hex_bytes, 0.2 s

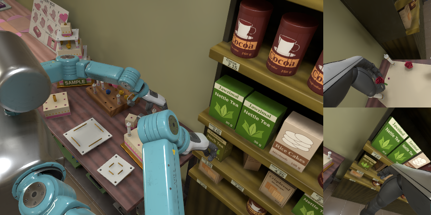R 95 610 440, 0 100 0, 90 0 44, 96, tips 15 -12 123, 21 106 124, 4 106 125. L 4 839 842, 0 100 0, -99 0 -11, 17, tips 15 -30 124, 24 -62 125, 6 -62 125. Base. Camera 1007, 2 68 73, 100 -3 0

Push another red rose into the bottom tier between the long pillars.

8008008008008008000008008008008008008008008008008356CF8BB7E37FE8A0FA5800800800800800800800800800800800800
